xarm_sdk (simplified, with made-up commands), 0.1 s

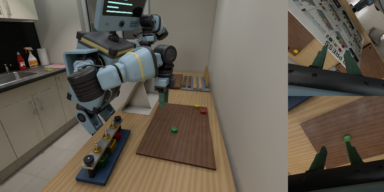R 478 -319 182, 0 0 -100, 12 99 0, 48. L 293 91 321, 0 0 -100, -60 80 0, 43. Base. Camera 580 -931 478, -28 88 -39, 96 29 -3
right.set_servo_cartesian([478.0, -319.4, 181.6, -179.8, 0.3, 173.1])
right.set_gripper_position(371)
left.set_servo_cartesian([292.5, 91.0, 320.8, -179.9, 0.1, -143.4])
left.set_gripper_position(332)
base.move(0.0, 0.0, 0.0)

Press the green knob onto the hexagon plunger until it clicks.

right.set_servo_cartesian([478.2, -320.6, 181.1, -179.9, 0.3, 173.1])
left.set_servo_cartesian([292.7, 89.6, 320.9, -179.9, 0.1, -143.3])
base.move(3.1, 11.9, 0.0)
